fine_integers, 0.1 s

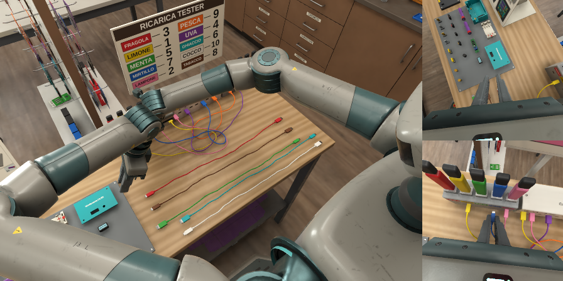R 746 126 53, 39 0 -92, 1 -100 0, 11. L 549 305 141, 10 37 -92, 97 -26 0, 21. Base. Camera 89 318 876, 49 -35 -80, -57 -82 1
74591,12557,5295,-30772,-200,-6254,1109,54906,30451,14053,-22717,-17458,-4594,2068,0,0,0

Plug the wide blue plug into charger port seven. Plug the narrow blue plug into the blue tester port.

74637,12485,5246,-30768,-214,-6279,33,54905,30462,14026,-22721,-17454,-4584,2068,3,2,0
